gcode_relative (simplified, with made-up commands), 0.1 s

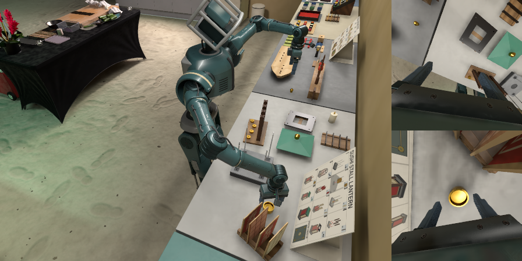R 486 -380 49, 0 1 -100, -86 -51 0, 76. L 398 388 328, 0 -1 -100, 25 -97 1, 110. Base. Camera 492 -1108 1086, -34 67 -66, 91 42 -4

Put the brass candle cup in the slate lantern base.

T1 G91 G1 X-0.5 Y-1.0 Z-3.6 A0.0 B0.0 C-0.2 S76.0
